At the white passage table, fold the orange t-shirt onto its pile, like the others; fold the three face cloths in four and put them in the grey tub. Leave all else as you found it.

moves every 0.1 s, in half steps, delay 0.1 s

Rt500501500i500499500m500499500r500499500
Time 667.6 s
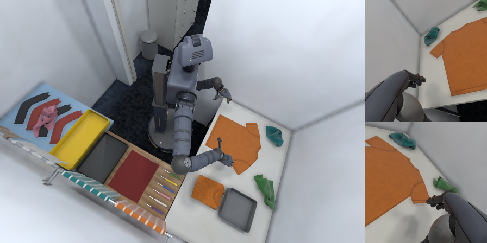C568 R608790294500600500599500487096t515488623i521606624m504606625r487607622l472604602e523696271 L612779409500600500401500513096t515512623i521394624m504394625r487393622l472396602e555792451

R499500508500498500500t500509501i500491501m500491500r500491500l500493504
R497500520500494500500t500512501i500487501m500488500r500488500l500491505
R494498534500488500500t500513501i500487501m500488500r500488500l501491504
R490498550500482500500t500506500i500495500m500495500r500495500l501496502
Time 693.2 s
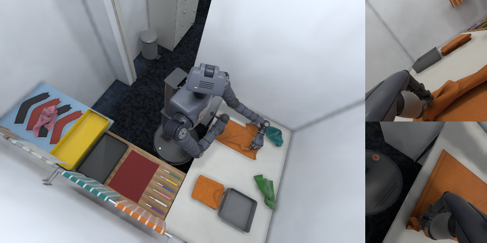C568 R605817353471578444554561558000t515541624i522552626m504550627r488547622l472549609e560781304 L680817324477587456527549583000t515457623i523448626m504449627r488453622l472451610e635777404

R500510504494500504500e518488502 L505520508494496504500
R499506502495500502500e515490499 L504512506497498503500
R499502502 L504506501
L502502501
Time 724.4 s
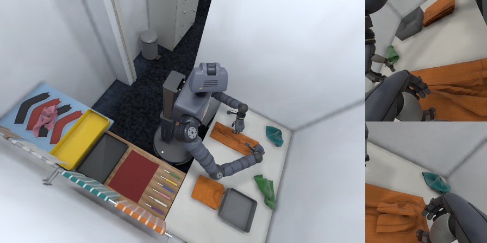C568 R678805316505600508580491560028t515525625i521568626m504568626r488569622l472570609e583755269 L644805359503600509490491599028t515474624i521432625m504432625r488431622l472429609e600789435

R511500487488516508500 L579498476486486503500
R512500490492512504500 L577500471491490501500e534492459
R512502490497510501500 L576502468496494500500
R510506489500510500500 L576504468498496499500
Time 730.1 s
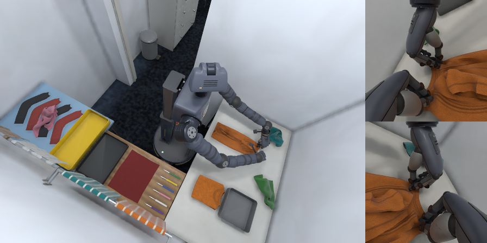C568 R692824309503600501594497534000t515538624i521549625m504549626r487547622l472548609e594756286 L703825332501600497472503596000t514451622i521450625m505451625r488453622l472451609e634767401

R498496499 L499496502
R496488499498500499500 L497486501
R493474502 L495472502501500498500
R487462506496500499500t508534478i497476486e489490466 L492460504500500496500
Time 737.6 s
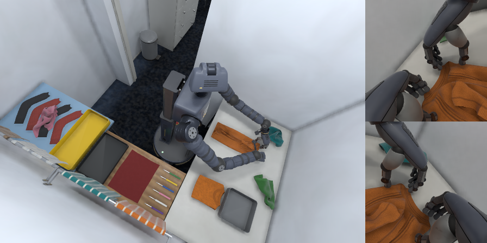C568 R690820309502600509600497505044t515517624i521576626m504576626r487577622l472579609e588760281 L701820333494600493446503584044t515483625i521424626m504424625r488424622l472422609e632771408

R499518502 L500518500
R500514500 L500514500
R501508498 L500508500
R501506498 L499506502
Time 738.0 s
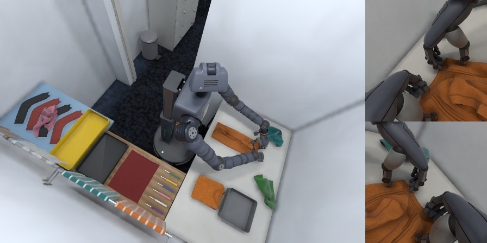C568 R690824309502600509600497505044t515517624i521576626m504576626r487577622l472579609e589761283 L702824333494600493446503584044t515483625i521424626m504424625r488424622l472422609e631771407

L500506500
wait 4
Lt500500499
hold
Rt500505501i500493500m500494500r500495500l500496500 Lt500495500i500506500m500505500r500506500l501504500
R496506499t500505500 L499506502t500496501
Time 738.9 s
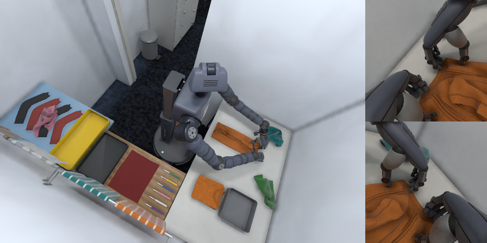C568 R690824309502600509600497505044t515517624i521576626m504576626r487576622l472579609e589760283 L701824333494600493446503584043t515483624i521424626m504424625r488424622l472422609e631771407

R494506498i500493500m500494500r500495500l500496500 L496506505i500506500m500505500r500506500l500504500
R494508498t500506500i500493500m500494500r500495500l500495500 L496506505t500495500i500507500m500505500r500506500l500504500
R496506499i500493500m500494500r500495500 L498506506t500495500i500506500m500505500r500506500l500504500
R494506498t500505500i500492499m500494499r500494500l501495500 L498506506t500495500i500507500m500505500r500506500l500504500
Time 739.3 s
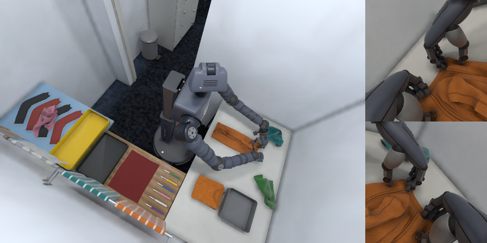C568 R689824309502600509600497505031t515521625i521566626m504568626r487569622l472573609e588761282 L701824334494600493446503584031t515478625i521433626m504431625r488432622l472427610e631771407

R494508498t500506499i500492499m500494499r500494500l501495500 L498506506t500495500i500507500m500505500r500506500l500505500
R494508498t500506500i500494500m500494500r500494500l500495500 L498506506t500494500i500507500m500505500r500506500l500505500
R494508498i500495500r500494500l500495500 L498506506t500494500i500507500m500506500r500506499l500506500
R494508498t500505500i500495500m500495500r500494500l500495500 L498508506t500494500i500507500m500506500r500506499l500506500
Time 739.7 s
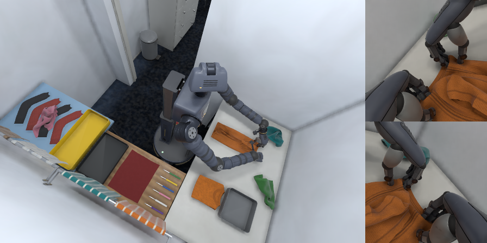C568 R687824309503600509600497505018t515526625i521557626m504561626r487562622l472567609e587762281 L700824335494600493446503584019t515474625i521442626m504437626r488440622l472433610e630772409

R494508498t500507500i500494500m500494500r500494500l500494500 L498508506t500493499i500507499m500506499r500506500l500506500
R494508498t500507500i500494500m500494500r500494500l500494500 L497508508t500492499i500508498m500506499r500505500l500506500
R492508497t500507499i500493498m500494499r500494500l500494500 L497508508t500493499i500507498m500506499r500505500l500506500
R492508497t500508499m500493499r500494499l500494500 L496506505t500494500m500505500r500506500l500506500
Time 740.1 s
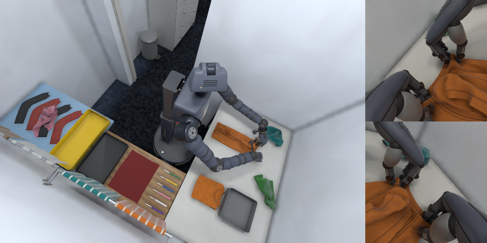C568 R686824309503600509600497505008t515531625i521551626m504556626r487554622l472559609e586762280 L700824336494600493446503584006t515468625i522450625m504444625r487446622l472441610e630773410

R494508498t500508499m500493499r500494499l500494500 L496506505t500494500i499503499m500505500r500505500l500506500
R492508499t500503499m500493499l500494500 L497508508t500493499m500506499r500504500l501506500
Rt500514496i499494498m501495498r500497500l501494500 L497508508t500497499m500507499l501505499
R492510497t503531487i498485493m501491495 Lt501486496i499506498m501505498
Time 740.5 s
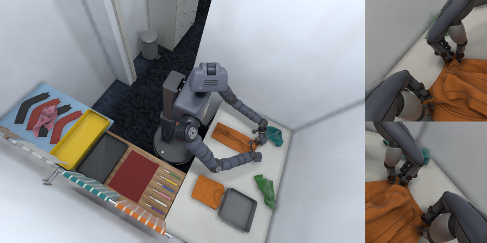C568 R685824309503600509600496505003t516532625i521548625m503551627r487548621l472552610e585763279 L699824336495600492446504584002t515465625i521450626m504446627r487452622l472449610e629773411

Rt506546476i496477488m502487492 Lt504469487i498515493m501509495
Rt506547472i496474485m502486491 Lt506455475i497524488m501513492
R500508496i497473485m503487493 Lt507453471i496526485m501514491
Rt506546472 Lm502514492
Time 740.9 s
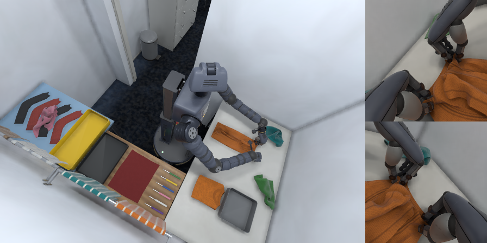C568 R685824309503600509600497505000t516535625i522549625m502550625r487547622l473549610e584763279 L699824337495600492446503584000t515462625i522448626m502449625r487453622l473451609e629774411

Rm503487493 Lt507455472i496529485
Li496529485
Rm502486492
hold
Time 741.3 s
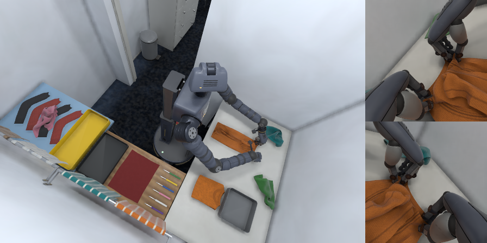C568 R685824309503600509600497505000t516536624i521550625m504550625r487547622l473549610e584763279 L699824337495600492446503584000t515461624i522447626m506449625r487453622l473451609e629774411

Lt507455472i496530484m499514493
hold
hold
R499504497 L500504504
R496500499 L500500504t507454472
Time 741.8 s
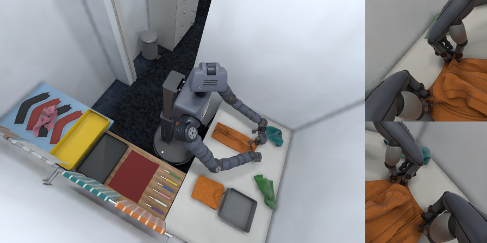C568 R685824309503600509600497505000t516536624i521550625m504550625r487547622l473549610e584763279 L699824337494600492446503584000t515461624i522447626m503451625r487453622l473451609e629774411

R496492499 L498494506
R496486499e499492487 L496486505m502513493
R494480500 L496478505i496531483
R495476502 L495476502
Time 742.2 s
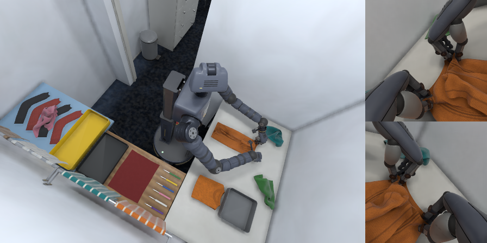C568 R684822309502600509600497505000t516536624i521550625m504550625r487547622l473549610e584762277 L698822338494600493446503584000t515460624i522447627m504450625r487453622l473451609e629774413

R495476502 L495478502t507455471m501514492
R496480500 L497480503
R497486501 L497484501
R499490502 L498490499
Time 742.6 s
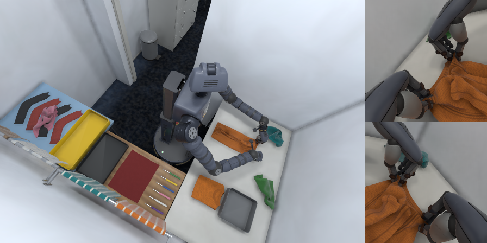C568 R683817309503600509600497505000t516536624i521550625m504550625r487547622l473549610e583761275 L697817338494600493446503584000t515460624i522446627m504450625r487453622l473451609e629774414

L500496500
hold
hold
R496492500498500499500 L497490501
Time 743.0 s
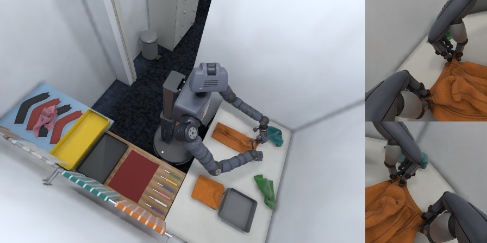C568 R683816310502600509600497505000t516536624i521550625m504550625r487547622l473549610e583761275 L697816338494600493446503584000t515460624i522446627m504450625r487453622l473451609e629774415

R492482504499500497500 L494482504499500497500
R487470506499500497500 L489472507498500495500
R482462508497500497500 L484464509498500495500
R477456511496500494500 L477456511498500495500
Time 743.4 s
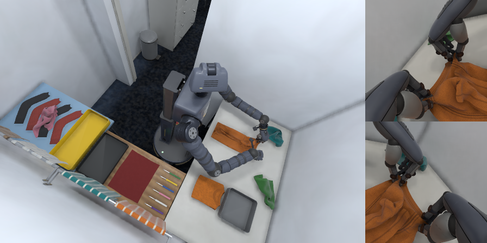C568 R681811310504600508600495505000t516536624i521550626m504550625r487547622l473549610e582761273 L695812339497600492446505584000t515460624i522446627m504450625r487453622l473451609e628775417

R472456513496500492500 L473454516498500495500
R468456518496500492500 L468454516496500494500
R463456518496500492500 L465456519496500492500
R460460522495500492500 L461460520495500490500
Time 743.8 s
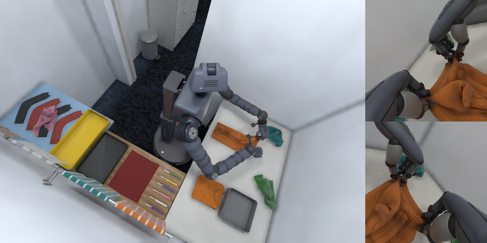C568 R675802314510599505599490505000t516536624i521550626m504550625r487547622l473549610e577761269 L689801342502599489446510583000t515460624i522446627m504450625r487453622l473451609e625777423

R458464521495500492500 L458464521495500490500
R456468522495500490500e478502485 L456468522495500492500
R455470524495500490500 L455470524495500492500
R452478527495500492500 L452476525495502490500
